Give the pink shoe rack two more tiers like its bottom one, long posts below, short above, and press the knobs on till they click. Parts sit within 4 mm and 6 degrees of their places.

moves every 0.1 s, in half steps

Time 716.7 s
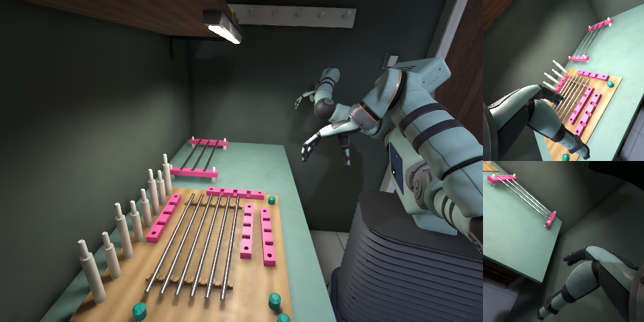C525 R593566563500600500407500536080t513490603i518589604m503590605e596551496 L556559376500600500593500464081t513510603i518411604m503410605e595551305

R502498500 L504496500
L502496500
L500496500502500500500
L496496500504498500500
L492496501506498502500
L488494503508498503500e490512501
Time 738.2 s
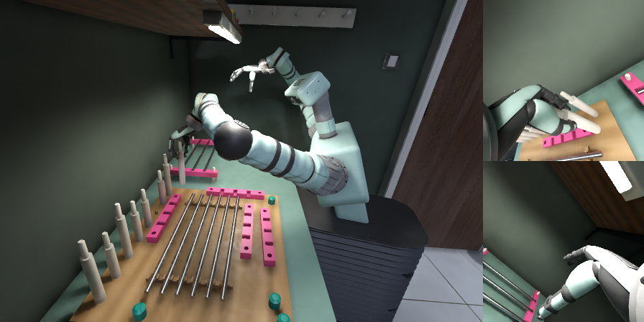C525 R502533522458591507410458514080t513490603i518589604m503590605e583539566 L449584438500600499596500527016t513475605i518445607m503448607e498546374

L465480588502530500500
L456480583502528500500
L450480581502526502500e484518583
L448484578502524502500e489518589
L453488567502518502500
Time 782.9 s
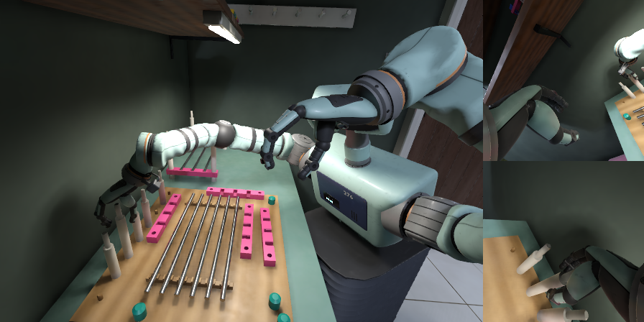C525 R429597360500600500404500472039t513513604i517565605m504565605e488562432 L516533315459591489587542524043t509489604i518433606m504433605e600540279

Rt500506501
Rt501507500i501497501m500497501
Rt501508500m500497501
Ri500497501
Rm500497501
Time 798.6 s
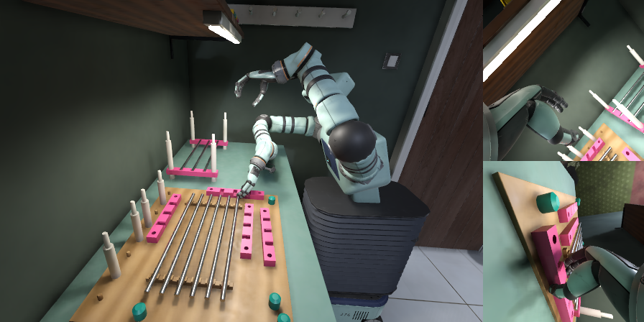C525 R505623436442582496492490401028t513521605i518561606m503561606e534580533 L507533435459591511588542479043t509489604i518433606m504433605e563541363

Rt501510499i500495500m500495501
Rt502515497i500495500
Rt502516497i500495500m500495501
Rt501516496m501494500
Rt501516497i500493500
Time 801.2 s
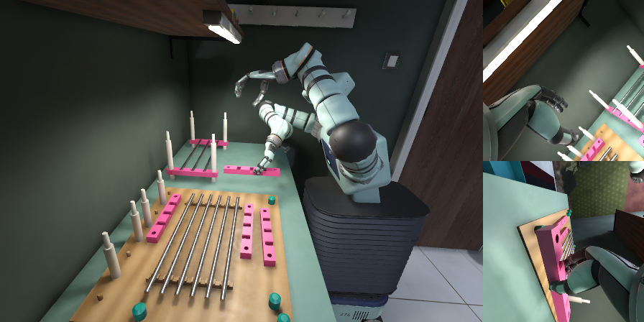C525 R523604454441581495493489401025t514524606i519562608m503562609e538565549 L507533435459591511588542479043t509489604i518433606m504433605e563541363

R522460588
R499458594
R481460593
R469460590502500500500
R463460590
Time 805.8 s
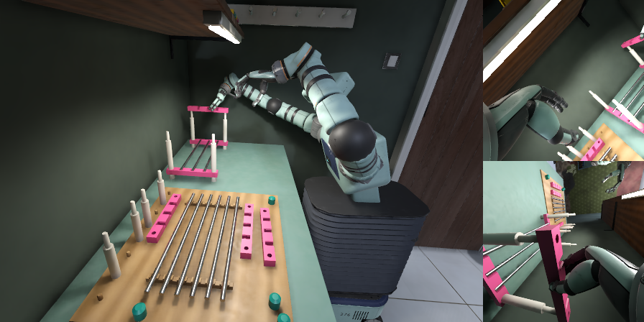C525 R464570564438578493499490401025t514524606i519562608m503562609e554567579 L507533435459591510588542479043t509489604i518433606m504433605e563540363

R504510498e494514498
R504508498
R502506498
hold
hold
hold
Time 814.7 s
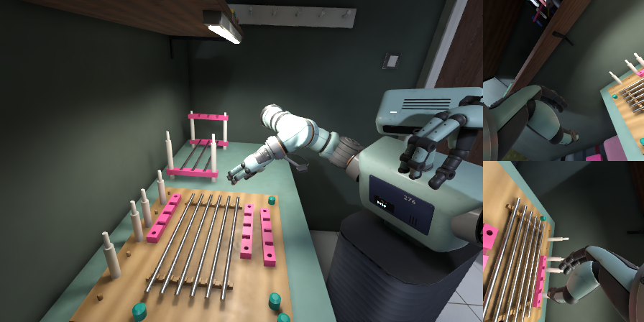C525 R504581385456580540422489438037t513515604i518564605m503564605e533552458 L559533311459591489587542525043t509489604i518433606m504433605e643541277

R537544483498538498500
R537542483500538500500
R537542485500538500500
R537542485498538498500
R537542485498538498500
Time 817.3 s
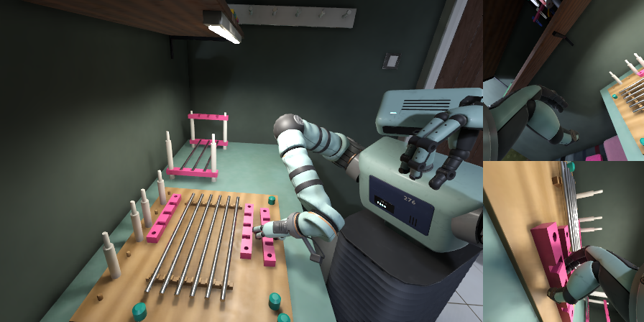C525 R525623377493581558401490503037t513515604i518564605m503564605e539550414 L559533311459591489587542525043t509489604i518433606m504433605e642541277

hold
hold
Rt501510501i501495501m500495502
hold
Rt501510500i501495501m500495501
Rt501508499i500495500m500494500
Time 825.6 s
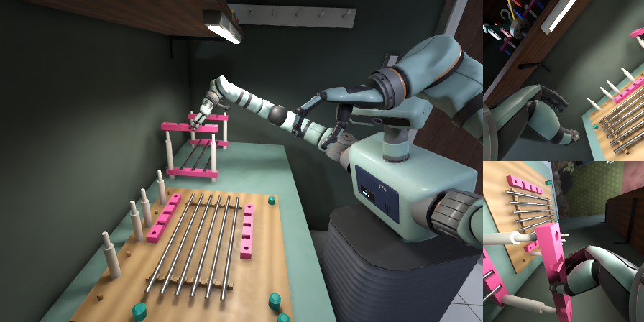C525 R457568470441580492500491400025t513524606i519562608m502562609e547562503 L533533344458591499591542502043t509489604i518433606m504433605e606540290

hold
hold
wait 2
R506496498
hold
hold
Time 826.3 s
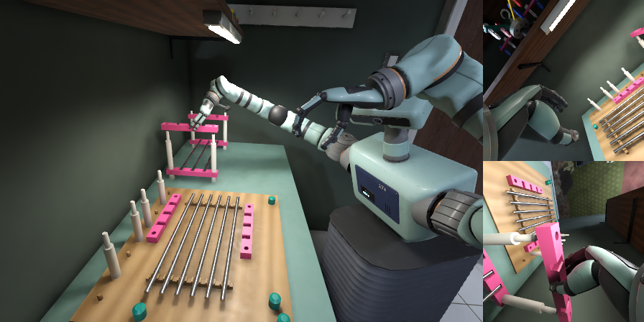C525 R457568470441580493500491400025t513524606i519562608m502562609e547562504 L533533344458591499591542502043t509489604i518433606m504433605e606541289

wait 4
R502500500
R502506500500500502500
R502508498
R504506500
R504506500
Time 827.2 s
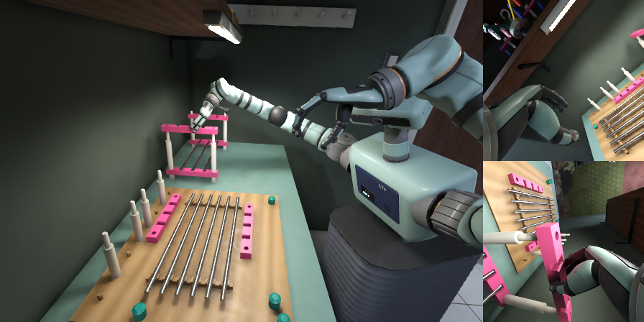C525 R457570470440580493500491400025t513524606i519562608m502562609e547563505 L533533344458591499591542502043t509489604i518433606m504433605e606541289

R504510498
R504508498
R502504498
hold
hold
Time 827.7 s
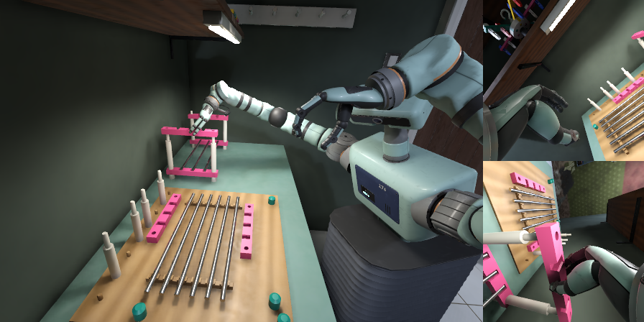C525 R457573470440580493500491400025t513524606i519562608m502562609e548564506 L533533344458591499591542502043t509489604i518433606m504433605e606541289

R504496500
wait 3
R504506498
R504518498
R504528500
R504530500
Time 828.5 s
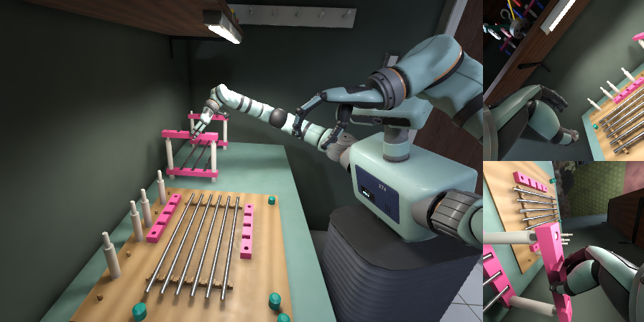C525 R457577470440580493500491400025t513524606i519562608m502562609e548567508 L533533344458591499591542502043t509489604i518433606m504433605e606541289

R504522498
R504512498
R502504498
hold
hold
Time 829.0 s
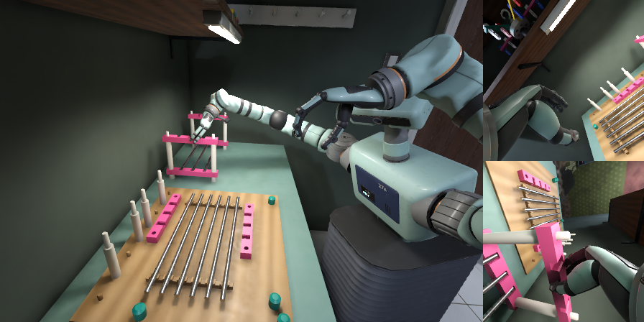C525 R457581470440580493500491400025t513524606i519562608m502562609e549568509 L533533344458591499591542502043t509489604i518433606m504433605e606541290

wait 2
Rt499493500i498505499m502505499
Rt499488500i497505499m503505499
Rt500487500i496505499m504505499
Rt499488499i499505499m502505498
Ri501502499m499501498
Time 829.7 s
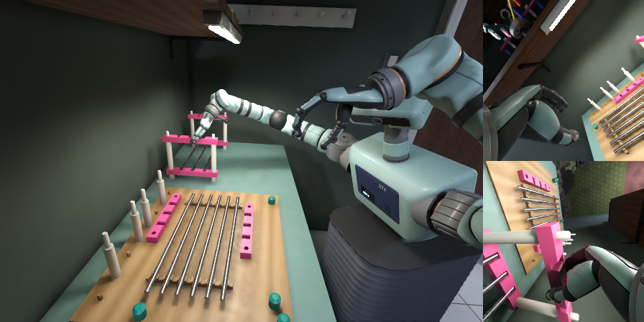C525 R457581470440580493500491400045t513511606i516568606m505568607e549568509 L533533344458591499591542502043t509489604i518433606m504433605e606541290

R504496500t499498498i502499499m498498498
Rt499502499i501497499m498496498
Ri501496499m499497499
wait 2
Rt500501500
hold
R504494498
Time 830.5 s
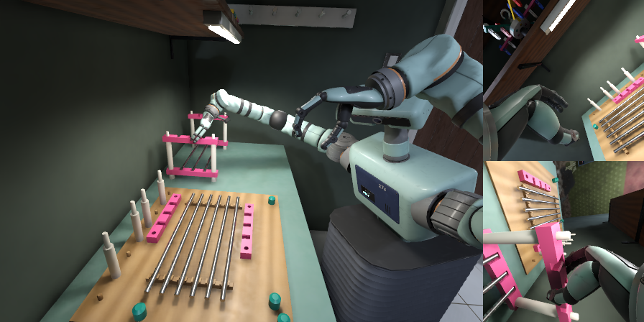C525 R457581470440580493500491400040t512512604i518564605m503565605e549568509 L533533344458591499591542502043t509489604i518433606m504433605e606541289

R504486498
R504476500
R502468498e491484483
R502468498
R504478500
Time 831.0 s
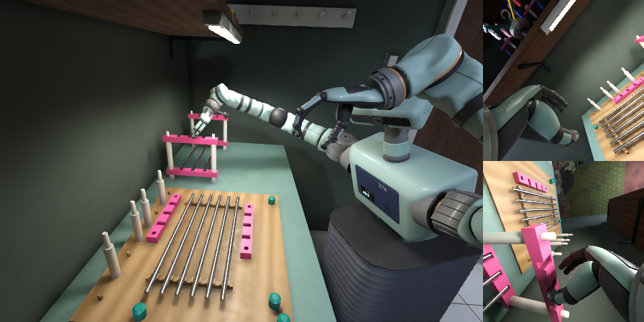C525 R457575470440580493500491400040t512512604i518564605m503565605e548565507 L533533344458591499591542502043t509489604i518433606m504433605e606540290

hold
hold
hold
R515492483498506498500t501506500i500496500m500495500
R532484468496510496500t501511500
R549464465496516496500t501505500i500496500m500495500
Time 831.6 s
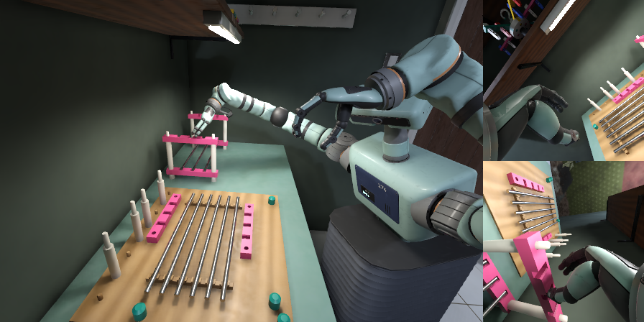C525 R460574466441581494496489401032t512516604i518562605m503561605e551564510 L533533344458591499591542502043t509489604i518433606m504433605e606541290

R558448468494522494500t500504500i500496500m500495500
R565444463493526489500t500503500i500496500
R566450455491528487500t500499500i500501500m501500500
R558470442491530487500t501506499i500497500m500499500
R549492431491532487500t500502500i500499500
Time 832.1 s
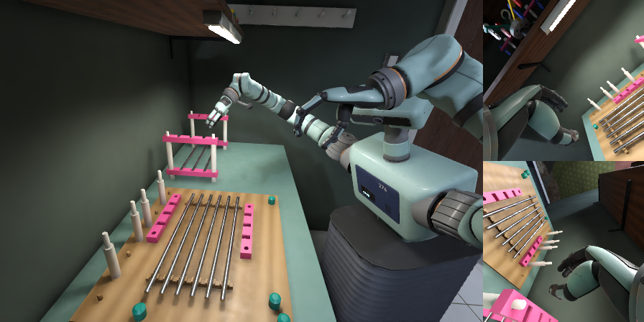C525 R477562455449586503469485406025t513520604i518559605m504558605e558557515 L533533344458591499591542502043t509489604i518433606m504433605e606541289

R539510431491532487500t501506499i500497500m500498500
R531520432491532485500t501512497i499493498m500495499e486486479
R525524434489530485500t500502500i500499500m500499500e482482473
R521526435489530487500t499496501i500501501m500501500e476488468
R519530439491532487500
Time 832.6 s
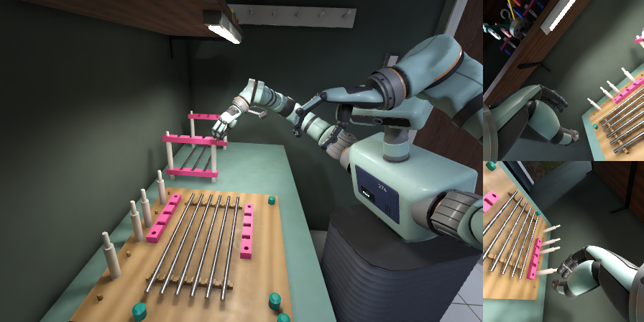C525 R485568437462592509441483421015t513527604i518554605m503555605e555553509 L533533344458591499591542503043t509489604i518433606m504433605e605541290

R519532439491532487500
R517532439491532487500
R514534441491532487500
R514534441491532489500
R514534441491532487500
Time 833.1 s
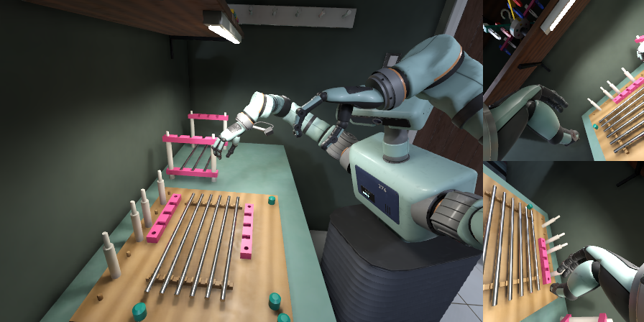C525 R489578422475596512420486442021t512523604i518556606m503556605e547550496 L533533344458591499591542503043t509489604i518433606m504433605e605541290

R514536441491532487500
R512538441491532489500
R513538439491532487500
R513540437491532487500
R513542433491532489500
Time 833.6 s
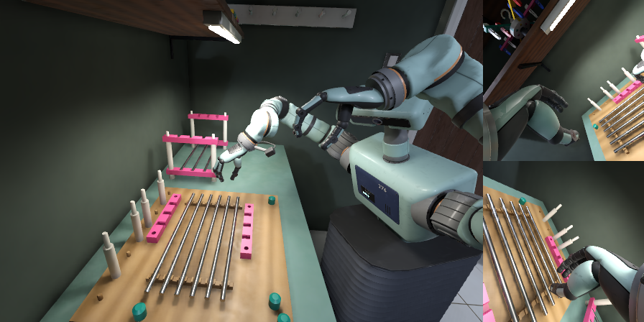C525 R493591403492599509404495474021t512523604i518556606m503556605e541548477 L533533344458591499591542503043t509489604i518433606m504433605e606541290

R515544429491532489500
R518544425491530489500
R518544423491528489500
R517538431493524491500
R514534445494518494500
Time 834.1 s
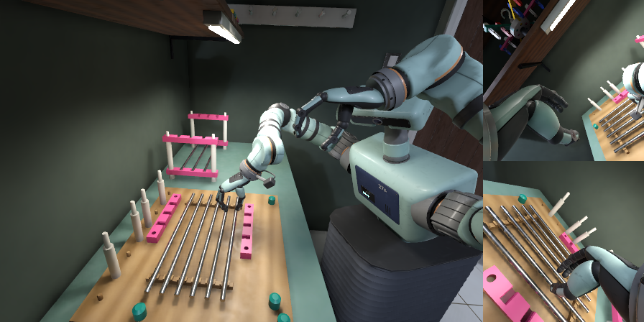C525 R498603382504600502400504502021t512523604i518556606m503556605e538550453 L533533344458591499591542503043t509489604i518433606m504433605e606541290

R510528467496512496500
R507524488498506498500
R502512498498502500500
R502502502
hold
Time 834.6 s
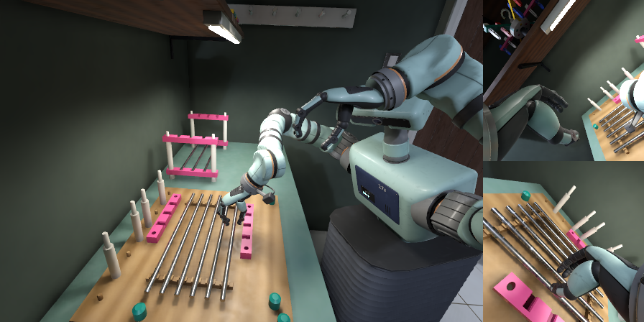C525 R499609377507600500401507508021t512523604i518556606m503556605e538553448 L533533344458591499591542502043t509489604i518433606m504433605e606541290

hold
hold
R502496502
hold
R500496504
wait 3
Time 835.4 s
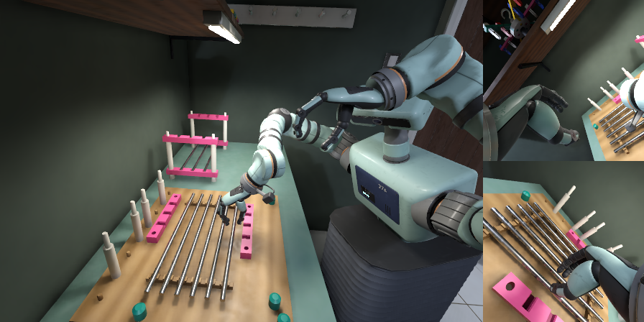C525 R499609377507600500401507508021t512523604i518556606m503556605e538553448 L533533344458591499591542503043t509489604i518433606m504433605e606541290

R502512504e498506496
R502530506
R500540504
R500544504
R502536502498502500500
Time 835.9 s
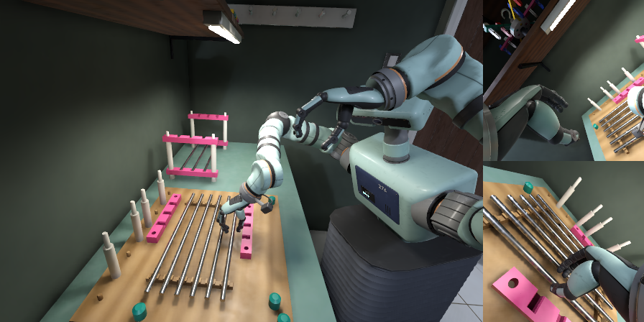C525 R498618377507600500401507508021t512523604i518556606m503556605e537557448 L533533344458591499591542503043t509489604i518433606m504433605e606541290

R502524502
hold
R504506502
hold
Rm500502501
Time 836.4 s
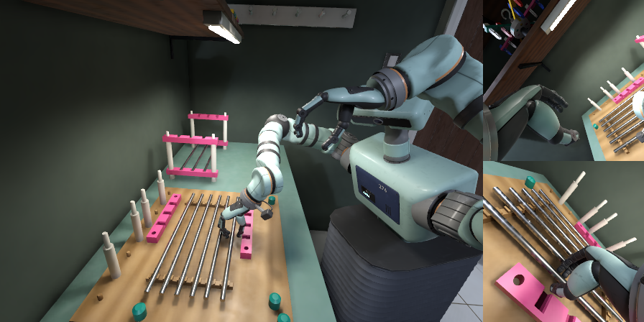C525 R499622377507600499401507508020t512523604i518556606m504554604e536559447 L533533344458591499591542503043t509489604i518433606m504433605e605541290

R500496504
Rm500504502
hold
Rm500504502
Rt500503500i500498500m500501500
Rm499500500
Rt500503500i500497500m499500500
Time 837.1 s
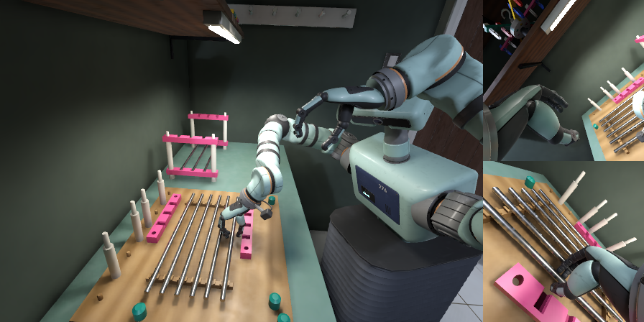C525 R499622377507600499401507508017t512524605i518555606m504554605e536559447 L533533344458591499591542503043t509489604i518433606m504433605e605541290

Rt500504500i500497500m500501500
Rt500504500
Rt500504500i500498500m500501501
Rt501504500m500501501
Rt501505500
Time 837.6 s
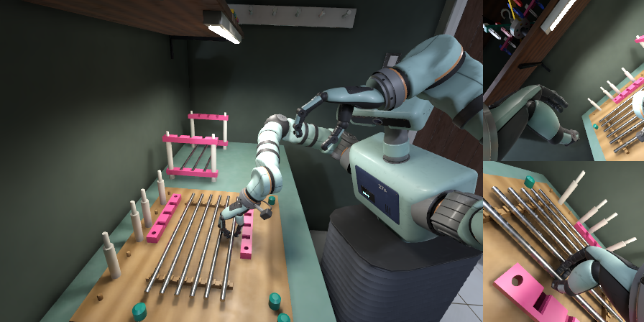C525 R498622377507600499401507508011t513529605i518552606m503553605e536559448 L533533344458591499591542503043t509489604i518433606m504433605e605541290

Rt501505499
Rt500507498
Rt500507498
Rt500507498i500499500
Rt499507498
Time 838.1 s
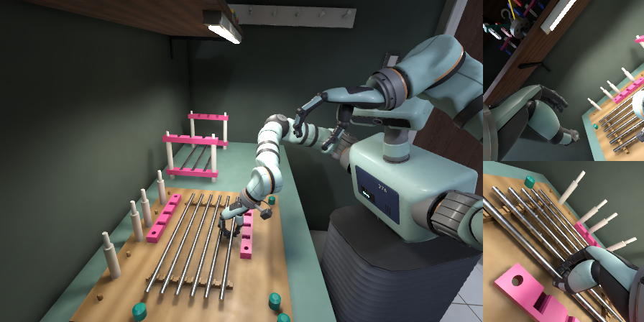C525 R499621377507600499401507508008t513532604i518553606m503554606e536559447 L533533344458591499591542503043t509489604i518433606m504433605e606541290

Rt499507498
R500488502
R500478502
R502464502t500505499
R504458502t500506498i500498499
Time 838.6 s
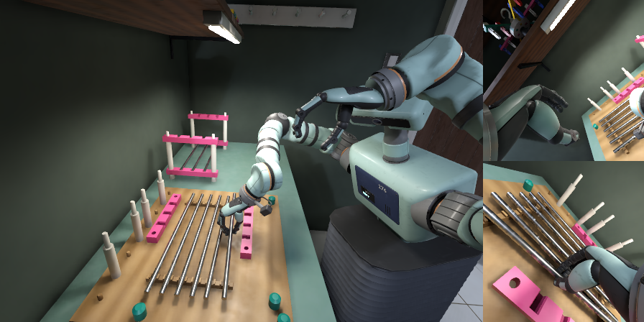C525 R498617377507600499401507508008t512534604i518554607m503556606e537557448 L533533344458591499591542503043t509489604i518433606m504433605e605541290

R504470502t500507498m500499500
hold
Rt500507498m500499500
hold
hold
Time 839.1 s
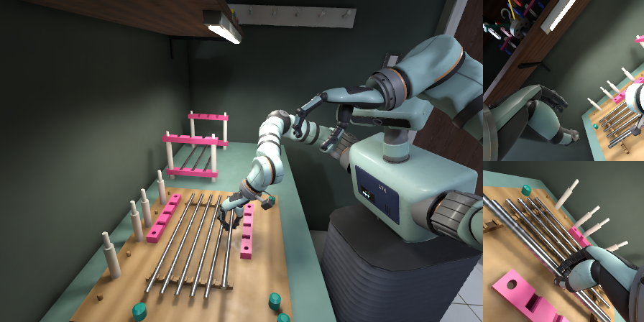C525 R498614377507600499401507508008t512535604i518556606m503557607e537555448 L533533344458591499591542503043t509489604i518433606m504433605e606541290

hold
R496488524
R493478546500500502500
R495466564500500504500
R498456576502500504500
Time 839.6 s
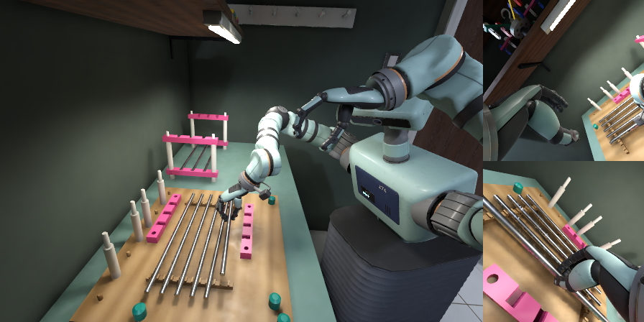C525 R497610386505600499400505508008t512535604i518556606m503557607e537552457 L533533344458591500591542502043t509489604i518433606m504433605e605541290

R502446584502500506500
R508440587502500506500
R509438589502502506500
R509438591503502508500
R507438591503500508500
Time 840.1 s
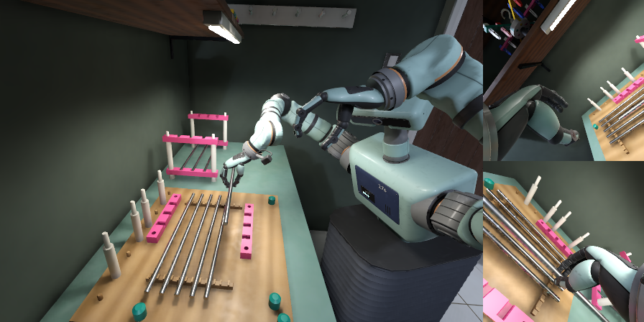C525 R498595409498600500400498509008t512535604i518556606m503557607e543544480 L533533344458591500591542502043t509489604i518433606m504433605e606541290

R505440591503500508500
R501442592503502508500
R497446594503502510500
R491448596501502510500
R485454595501502510500
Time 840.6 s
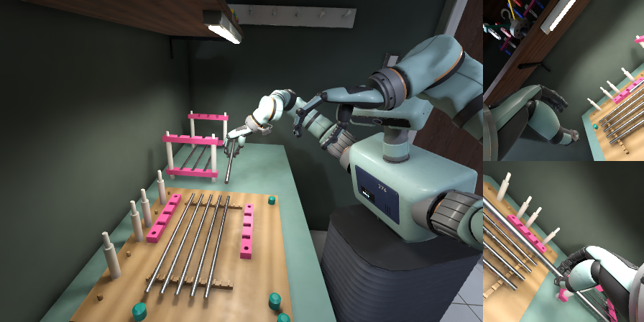C525 R496580435489599501401489510008t512535604i518556606m503557607e554544502 L533533344458591499591542502043t509489604i518433606m504433605e606541290

R479458595503500510500
R475462594503500510500
R469468594503502510500e533516543
R463470594503502512500e530514534
R459474591503502512500
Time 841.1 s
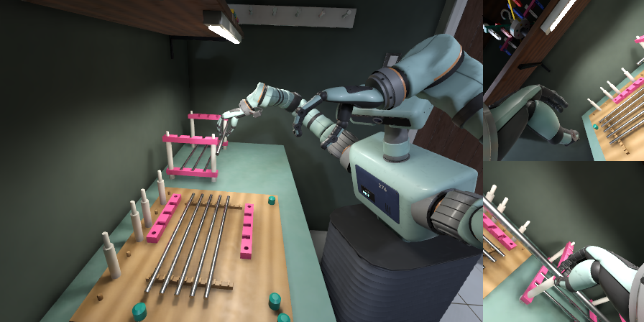C525 R487571462479598503403478510008t512535604i518556606m503557607e565549516 L533533344458591499591542502043t509489604i518433606m504433605e606540289

R453480591501502510500
R447484588501500510500
R446486586503500512500
R444488584503502512500
R442492582501502510500
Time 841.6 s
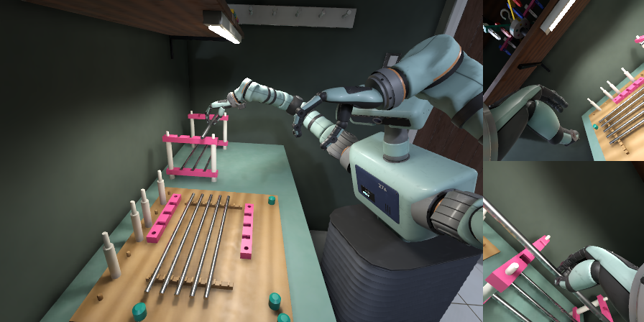C525 R471568487470595505405469511008t512535604i518556606m503557607e568554521 L533533344458591499591542502043t509489604i518433606m504433605e606541289

R438496580501500510500
R434498577501500510500
R434500575501502510500e466500475
R435502571503502508500
R443504562501500508500
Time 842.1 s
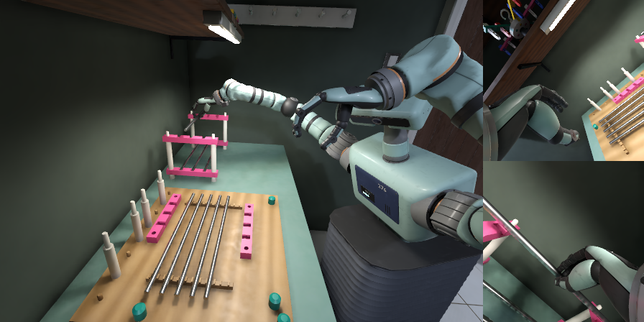C525 R452568509463593507408463511008t512535604i518556606m503557607e561555516 L533533344458591499591542502043t509489604i518433606m504433605e605541290

R454508549502500506500
R468510532
R481510517500502504500
R492504505
hold
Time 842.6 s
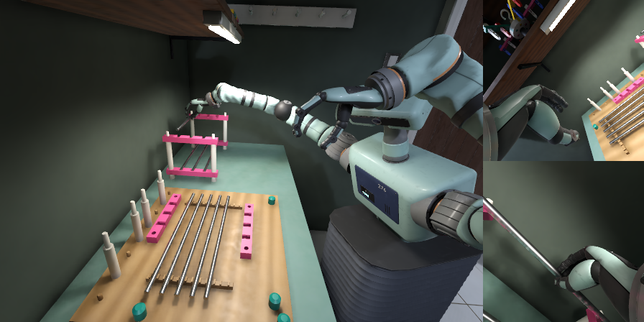C525 R444572518460591507409460511008t512535604i518556606m503557607e555558511 L533533344458591499591542502043t509489604i518433606m504433605e606541290

hold
hold
hold
hold
hold
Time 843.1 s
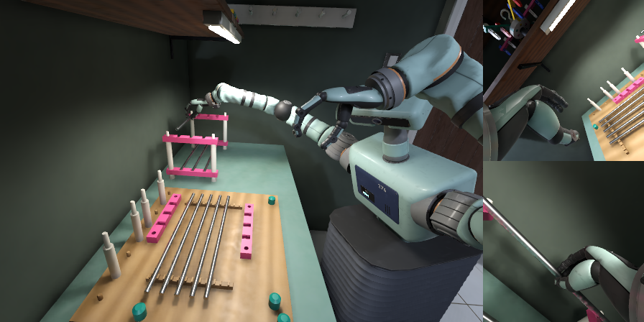C525 R444572518460591507409459511008t512535604i518556606m503557607e555558511 L533533344458591499591542502043t509489604i518433606m504433605e606541290

R504496494
hold
hold
R504496496
hold
hold
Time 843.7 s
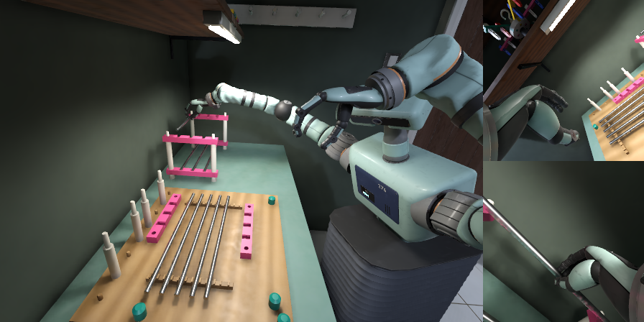C525 R444572517460591507409459511008t512535604i518556606m503557607e555558512 L533533344458591499591542502043t509489604i518433606m504433605e606541290

R504500498
R504508498
R504514496
R504518496502502500500
R504514498
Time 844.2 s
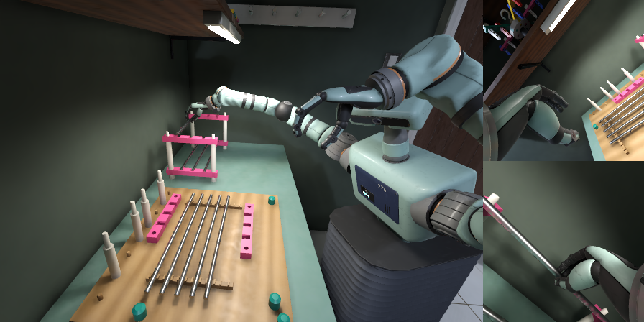C525 R444576517460591508409459512008t512535604i518556606m503557607e556559513 L533533344458591499591542502043t509489604i518433606m504433605e606541290

R504506498
R504506498
R504510498
R504508498
R504504498
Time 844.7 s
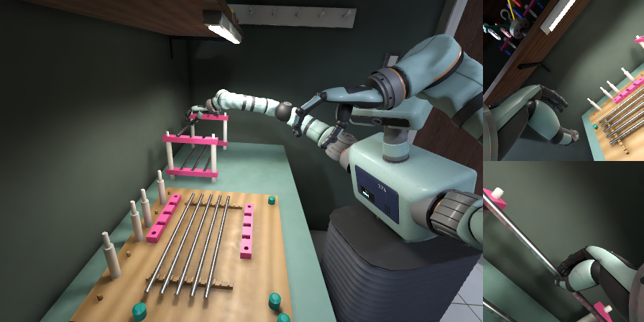C525 R444579517460591508409459512008t512535604i518556606m503557607e556560514 L533533344458591499591542502043t509489604i518433606m504433605e606541290

R504500498
hold
hold
hold
hold
R504502498
